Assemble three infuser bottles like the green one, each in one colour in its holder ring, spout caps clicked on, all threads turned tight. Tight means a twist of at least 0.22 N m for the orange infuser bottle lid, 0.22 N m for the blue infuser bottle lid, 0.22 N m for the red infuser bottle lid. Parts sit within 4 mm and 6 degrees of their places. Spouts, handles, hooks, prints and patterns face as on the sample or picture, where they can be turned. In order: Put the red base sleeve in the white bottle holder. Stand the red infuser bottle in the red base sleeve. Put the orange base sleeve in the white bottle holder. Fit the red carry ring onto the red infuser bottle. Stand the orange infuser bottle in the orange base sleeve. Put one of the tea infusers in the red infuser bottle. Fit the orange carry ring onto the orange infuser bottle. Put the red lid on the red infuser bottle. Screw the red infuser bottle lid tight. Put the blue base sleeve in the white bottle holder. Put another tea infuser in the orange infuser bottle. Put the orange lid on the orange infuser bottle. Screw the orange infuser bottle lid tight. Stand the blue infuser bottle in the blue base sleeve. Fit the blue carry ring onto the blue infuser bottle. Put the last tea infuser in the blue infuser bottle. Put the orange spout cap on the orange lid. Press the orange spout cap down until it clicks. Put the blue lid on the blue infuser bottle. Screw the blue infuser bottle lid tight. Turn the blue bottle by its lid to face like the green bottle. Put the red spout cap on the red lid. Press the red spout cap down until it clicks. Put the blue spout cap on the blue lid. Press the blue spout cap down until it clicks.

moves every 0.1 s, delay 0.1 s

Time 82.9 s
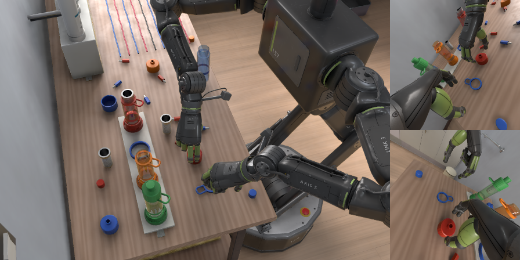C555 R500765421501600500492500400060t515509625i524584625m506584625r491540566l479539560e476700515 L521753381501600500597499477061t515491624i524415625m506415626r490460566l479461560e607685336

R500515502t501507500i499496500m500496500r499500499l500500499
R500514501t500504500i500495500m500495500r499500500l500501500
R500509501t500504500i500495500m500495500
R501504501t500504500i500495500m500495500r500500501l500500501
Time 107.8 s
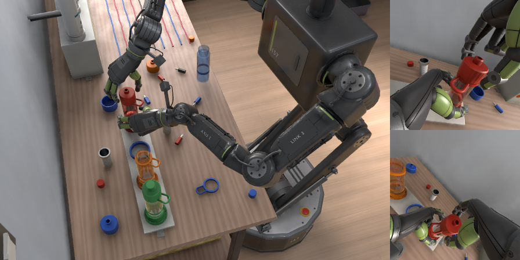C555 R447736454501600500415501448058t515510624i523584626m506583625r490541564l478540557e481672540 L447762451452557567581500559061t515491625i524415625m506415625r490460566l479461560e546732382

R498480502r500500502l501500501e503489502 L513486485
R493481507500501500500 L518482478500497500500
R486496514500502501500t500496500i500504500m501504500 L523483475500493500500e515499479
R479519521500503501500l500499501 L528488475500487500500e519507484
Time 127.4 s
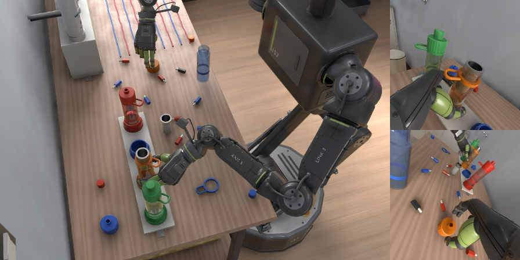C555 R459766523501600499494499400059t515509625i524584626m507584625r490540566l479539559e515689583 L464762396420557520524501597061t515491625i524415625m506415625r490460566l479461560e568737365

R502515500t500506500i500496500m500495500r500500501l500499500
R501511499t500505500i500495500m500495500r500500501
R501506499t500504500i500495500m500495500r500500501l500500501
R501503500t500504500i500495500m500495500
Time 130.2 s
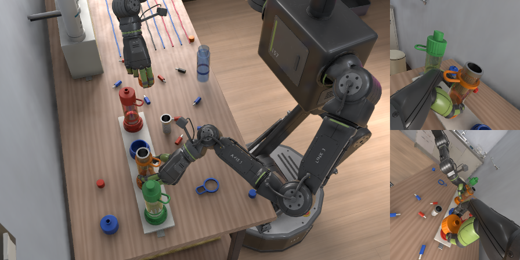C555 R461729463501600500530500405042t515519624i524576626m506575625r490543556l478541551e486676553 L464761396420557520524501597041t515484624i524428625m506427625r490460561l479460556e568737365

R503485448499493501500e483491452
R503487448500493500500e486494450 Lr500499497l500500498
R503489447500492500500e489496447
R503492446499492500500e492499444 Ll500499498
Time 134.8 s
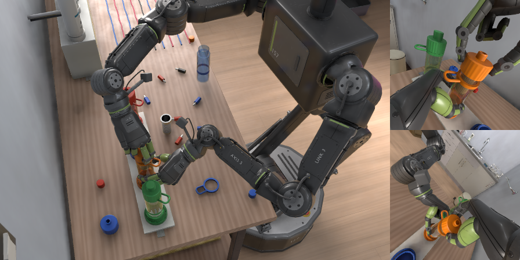C555 R464732398501600498559498420042t515519624i523576625m506575625r490543556l478541551e483682481 L464761396420557520524500597041t515484625i524428625m506427625r490457556l478458551e568737365

R502500504497500502500
R501500503498500502500
R501500502499500501500
R501501501
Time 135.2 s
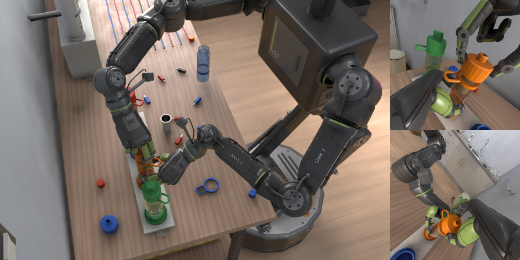C555 R464733399499600496559497420042t515519624i523576625m506575625r490543556l478541551e481682484 L464761396420557520524500597041t515484624i524428625m506427625r490457556l478458551e568737365

R501502501
R501503501
R502503501
R502503501
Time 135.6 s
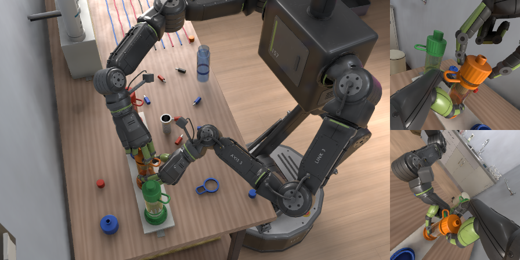C555 R464734399499600495559497420042t515519624i523576625m506575625r490543556l478541551e481682484 L464761396420557520524500597041t515484624i524428625m506427625r490457556l478458551e568737365

R501502501
hold
hold
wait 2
Re500510499
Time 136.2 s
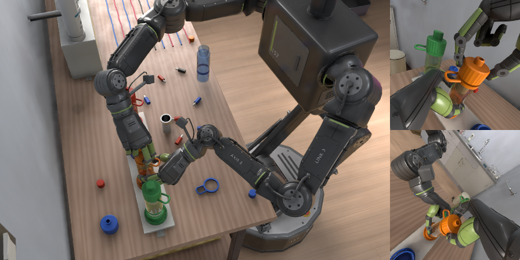C555 R464735398499600495559497420042t515519624i523576625m506575625r490543556l478541551e481683484 L464761396420557520524500597041t515484624i524428625m506427625r490457556l478458551e568737365

R502501501e499515500
Re500513499
hold
hold
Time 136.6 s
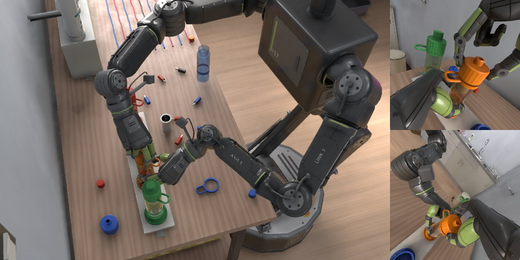C555 R464735398498600495559497420042t515519624i523576625m506575625r490543556l478541551e481687484 L464761396420557520524500597041t515484624i524428625m506427625r490457556l478458551e568737365

R501501501
hold
hold
R501501501500519500500
R501501501500538500500t502530492i498484497m500485495e489485534
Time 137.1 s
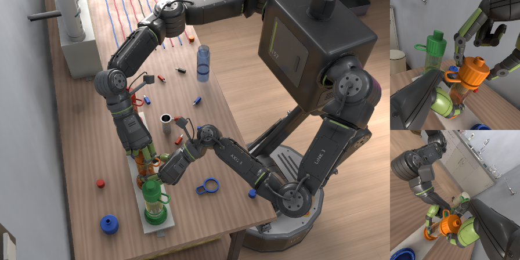C555 R464735398498600495559497420042t515519624i523576625m506575625r490543556l478541551e481687484 L464761396420557520524500597041t515484625i524428625m506427625r490457556l478458551e568738365

R501501502499542500500t503532491
R501501502499538500500i498483497m500484495
R502501501499534500500e503467507
R502501500500533500500
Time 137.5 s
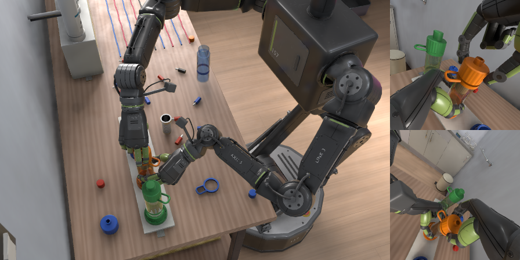C555 R464735399496600498506499400041t514519624i523575625m506575625r490543556l478541551e478678496 L464761396420557520524500597041t515484624i524428625m506427625r490457556l478458551e568737365

R502501500500533500500
R501501501500533500500e509479486
R502501501500535500500e505496485
R502502500500542500500e504508479 Lt503475495m499513496
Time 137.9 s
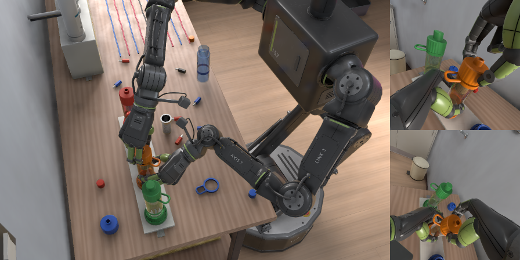C555 R464735398497600501458499409041t514519624i523575625m506575625r490543556l478541551e482664493 L464761396420557520524500597041t515484624i524428625m506427625r490457556l478458551e568737365

R501502499500549501500
R501501499501553501500
R501501499501554501500
R501501499500554501500e518529455 L501499501
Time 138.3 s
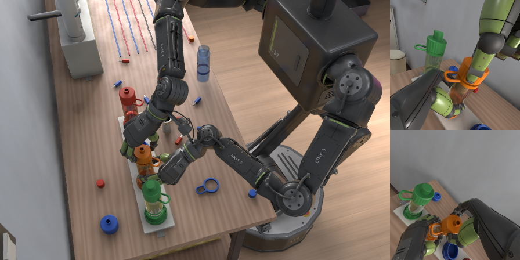C555 R464736398498600504409500458041t513519624i523575625m506575625r490543556l478541551e486665481 L464761396420557520524501597041t515484625i524428625m506427625r490457556l478458551e568737365

R502502501500552500500e517543459
R502503504501536499500e514535470
R503503504502518499500e510520483
R503503503501507500500t505532490e505509493
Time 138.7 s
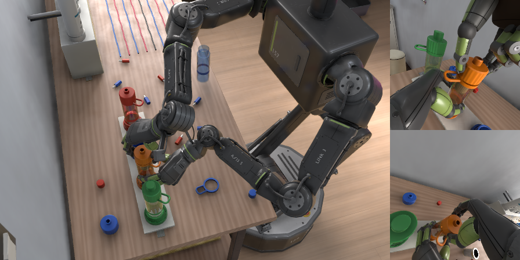C555 R464736398502600505404500527041t513519624i523575625m506575625r490543556l478541551e493678465 L464761396420557520524500597041t516484625i524428625m506427625r490457556l478458551e568737365

hold
hold
R501503502501500499500
hold
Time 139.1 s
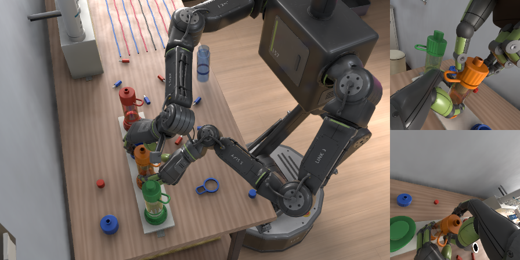C555 R464736398501600505405500533041t514519624i523576626m506575625r490543556l478541551e494679464 L464761396420557520524501597041t516484625i524428625m506427625r490457556l478458551e568737365

hold
R502502502501498499500t503524495i499487498m500488497
R502501502501495499500t501508499i500496499m500496499
R501500502500494499500t500499500i500501500m500501500e495505504
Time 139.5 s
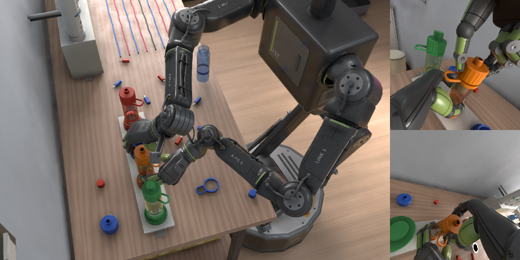C555 R464736398502600506405500532041t515519624i523576626m506575625r490543556l478541551e494679464 L464761396420557520524501597041t516484625i524428625m506427625r490457556l478458551e568737365

R501500502500491499500t499497500i500503500m500503500
R502500502500475499500t499496500i499505500m500505500e483508522
R501499502500458499500t500494500i500506500m500506500r500498504l500500503 Lt501475494
R501498503499450499500t500496500i500504500r500499504l500499503
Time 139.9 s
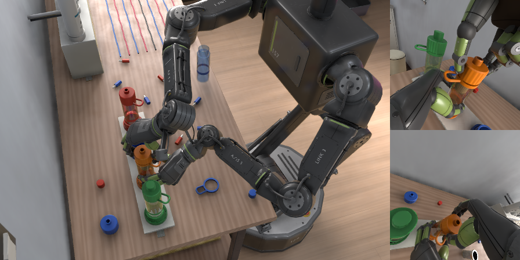C555 R464736398501600505401501511048t514516624i523579626m506578625r490543556l478541551e489681469 L464761396420557520524500597041t516484625i524428625m506427625r490457556l478458551e568737365

R501497503498449499500t501498500i501500500m500501500r500498507l501498506
R501498502499449499500m500499500l500499503
R501499502499449499500t500501500r500500504l500500503
R500499502499453499500t500501500r500500502l500500502
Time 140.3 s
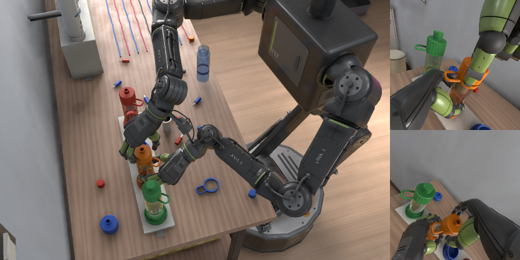C555 R464735399499600503420501440055t515512624i524582626m506582625r490541563l479540556e480683489 L464761396420557519524501597041t516484624i524428625m506427625r490457556l478458551e568737365

R500498501499457499500r500500502e495509518
R500498501499460499500
R500498501499461499500r500500502l500500501
R500499501500460499500
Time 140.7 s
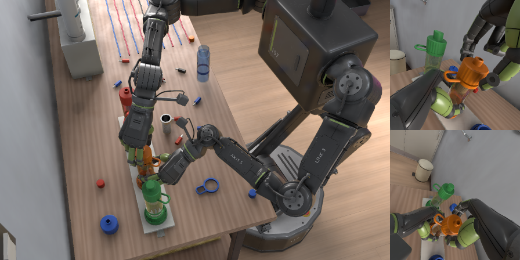C555 R464735399499600500475500403054t515512624i524581626m506581625r490541565l478540558e477687497 L464761396420557520524501597041t515484624i524428625m506427625r490457556l478458551e568737365

R500499500500459499500
R501499500500458500500l501499501 Lt501476495m500513496
R501499501500464500500
R502498501500476500500
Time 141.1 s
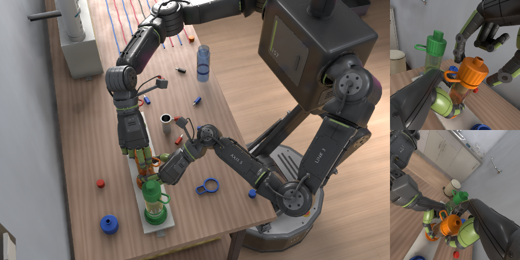C555 R464735399501600499536499407054t515512624i524581626m506581625r490541566l478540559e480693489 L464761396420557520524501597041t515484624i524428625m506427625r490457556l478458551e568737365

R502498501500485500500
R501498502500488501500
R501499501500488500500
R500499501500489500500
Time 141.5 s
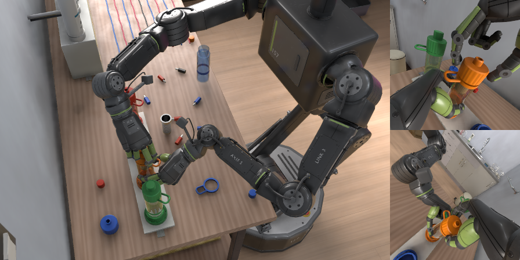C555 R464735398502600499561498421054t515512624i524581626m506581625r490541567l479539560e483692480 L464761396420557520524500597041t515484624i524428625m506427625r490457556l478458551e568737365

R501499501500489500500
R501498502501488501500
R501497502501489501500
R503498502500493500500e523489470
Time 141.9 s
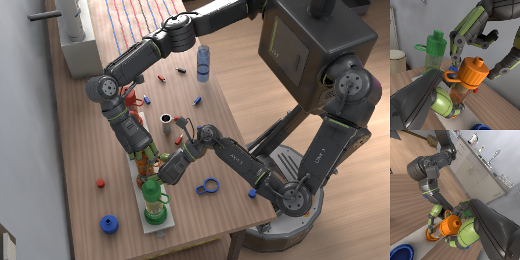C555 R464735398502600499574498433054t515512624i524581626m506581625r490541567l479539560e489689469 L464761396420557520524500597041t515484624i524428625m506427625r490457556l478458551e568737365

hold
R501499504
hold
Rt500504500i500496500m500496500
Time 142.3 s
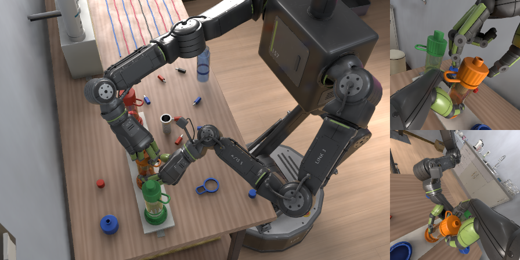C555 R464735398503600499579497438054t515512624i524581626m506581625r490541567l479539560e495686462 L464761396420557520524500597041t515484624i524428625m506427625r490457556l478458551e568737365

R502500502t500505500i500495500m500495500
R502501501t500505500i500495500m500495500
R502502501500502500500t500504500i500495500m500495500e496504504
R502501501500503500500t500499500i500495500m500495500e487506515
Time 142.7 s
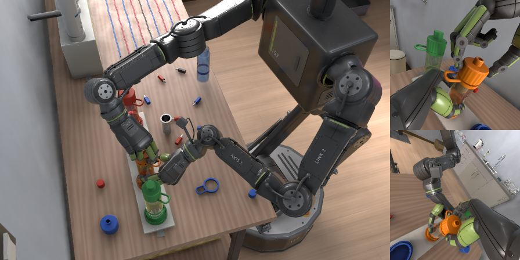C555 R464735398502600499578497438046t515516624i524577626m506577625r490541567l479539560e495686461 L464761396420557520524500597041t515484624i524428625m506427625r490457556l478458551e568737365

R501501503500506500500t500509499i499496499m500496499r500500499l500500499
R501502503500510500500t501522496i499492498m500492497r500500497l500500498
R500502503500518500500t503534491i498487497m500488495l501500497
R501501502500525500500r500500497e478505541
